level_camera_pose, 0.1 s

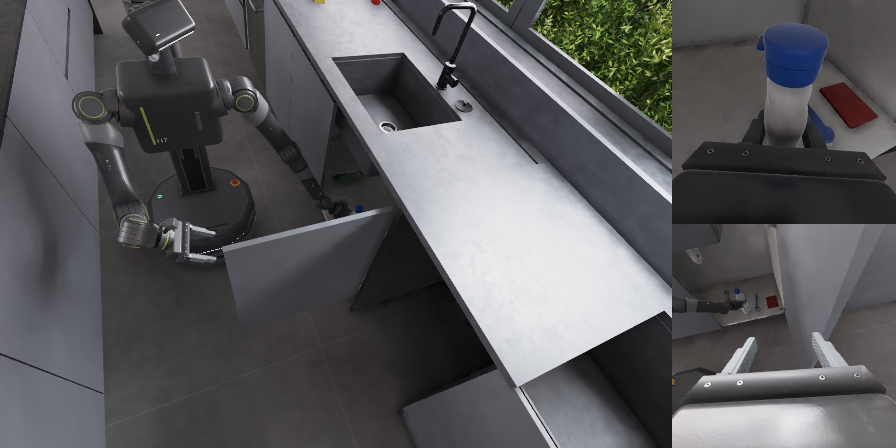R -251 925 535, 82 54 20, 22 1 -97, 80. L 306 1373 1015, 87 49 -5, -6 1 -100, 45. Camera 1675, 12 81 58, 99 -15 0
R437731384582554520522501403080 L577843504587549495494501400045

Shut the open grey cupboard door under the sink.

L576844504587549495494501400039
